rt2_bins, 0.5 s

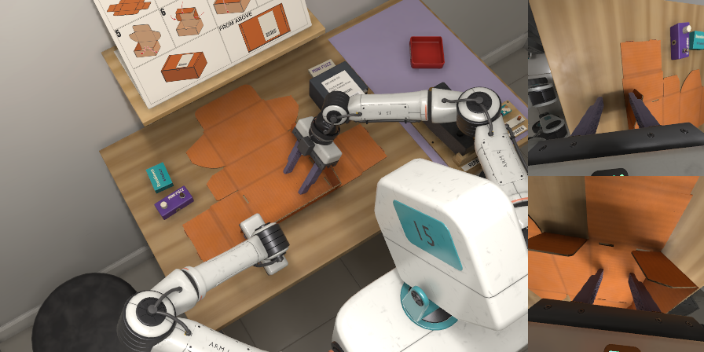R 537 -24 19, -1 44 -90, -100 -2 0, 60. L 426 159 34, 35 0 -94, 94 1 35, 60. Base. Camera -44 313 1341, 43 -18 -89, -51 -86 -7

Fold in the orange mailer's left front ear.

0 128 128 128 128 128 128 136 147 100 128 128 129 129 195 128 128 128
